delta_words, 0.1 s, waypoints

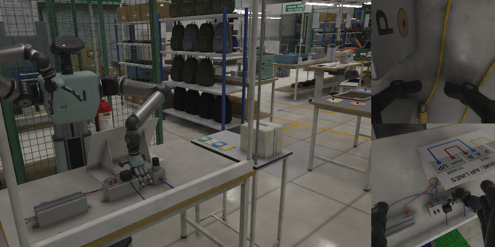R -605 334 1466, 30 94 17, 82 -35 46, 126, tips 0 -75 145, 23 74 147, 0 74 147, -23 74 147. L -265 743 1427, 7 100 -6, -58 9 81, 27, tips 0 23 129, 23 -103 129, 0 -22 131, -23 -103 129. Base. Camera 754, -1 29 96, 100 2 0

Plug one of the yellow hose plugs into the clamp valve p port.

R right 0 tipaway 0 L right 1 down 13 away 1 tipaway 0 open 1t500500500i500499500m500500500r500501501 B500499500
